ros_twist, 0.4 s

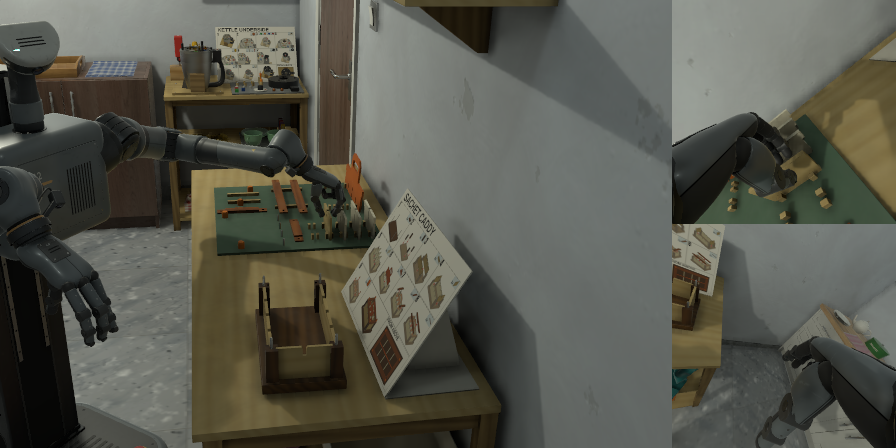R 535 -335 273, 0 0 -100, 100 0 0, 96, tips 17 -13 122, 29 106 123, 6 107 125, -18 107 121. L 423 631 84, 6 4 -100, -77 -63 -7, 17, tips 17 -30 124, 25 -64 125, 6 -63 125, -13 -40 67. Base. Camera 1363 -1011 879, -45 80 -40, 87 49 2

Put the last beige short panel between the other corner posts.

right_twist: {linear: {x: 0.000, y: 0.000, z: 0.000}, angular: {x: 0.00, y: 0.00, z: 0.00}}
right_gripper: {position: 0.096}
right_thumb: {thumb_x: 0.000, thumb_y: 0.000, thumb_z: 0.000}
right_index: {index_x: 0.000, index_y: 0.000, index_z: 0.000}
right_middle: {middle_x: 0.000, middle_y: 0.000, middle_z: 0.000}
right_ring: {ring_x: 0.000, ring_y: 0.000, ring_z: 0.000}
left_twist: {linear: {x: 0.001, y: 0.001, z: -0.020}, angular: {x: 0.00, y: 0.00, z: 0.00}}
left_gripper: {position: 0.017}
left_thumb: {thumb_x: 0.000, thumb_y: 0.000, thumb_z: 0.000}
left_index: {index_x: 0.000, index_y: 0.000, index_z: 0.000}
left_middle: {middle_x: 0.000, middle_y: 0.000, middle_z: 0.000}
left_ring: {ring_x: 0.000, ring_y: 0.000, ring_z: 0.000}
cmd_vel: {linear: {x: 0.000, y: 0.000}, angular: {z: 0.000}}
